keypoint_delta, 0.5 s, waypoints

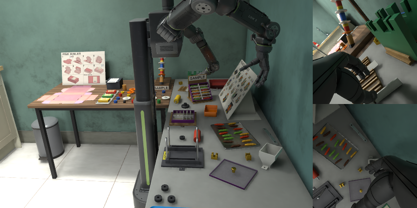R 380 339 1095, -71 71 -4, 71 71 4, 81, tips 13 -10 103, 18 89 104, 3 90 105, -11 90 102, -24 88 86. L 304 665 2051, -19 98 8, 91 20 -36, 31, tips 13 -16 105, 20 -60 105, 5 -60 106, -8 -34 55, -18 -33 50. Base. Camera 716, -2 37 93, 100 6 0

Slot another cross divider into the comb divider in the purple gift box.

R500500500 L506491520503496498536509485t500490499i500508500m500510499l501500499 B500500500
